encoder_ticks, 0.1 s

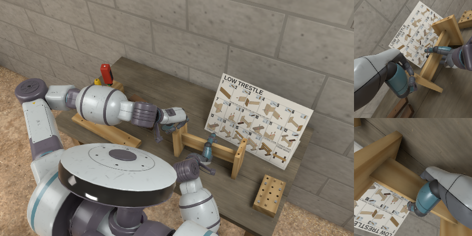R joints 41 10 -42 125 156 78 38, 676 19 99, 98 8 16, 16 2 -99, 24, tips 22 29 150, 30 81 151, 5 66 151. L joints 116 63 -87 141 47 -73 52, 591 160 190, 20 15 -97, -88 46 -11, 0, tips 24 -46 133, 27 -69 135, 9 -56 79. Torso joints 406. Base. Camera -73 -300 1222, 53 36 -77, 51 -86 -4
2511,2157,1569,3475,3827,2932,2475,24,22,29,150,30,81,151,5,66,151,3362,2766,1058,3652,2578,1212,2643,0,24,-46,133,27,-69,135,9,-56,79,406,0,0,2048

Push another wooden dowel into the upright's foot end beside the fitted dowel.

2512,2157,1568,3476,3827,2934,2473,9,26,72,135,30,66,148,6,59,147,3357,2766,1056,3652,2571,1214,2645,0,25,-51,131,28,-65,133,9,-55,80,406,0,0,2048
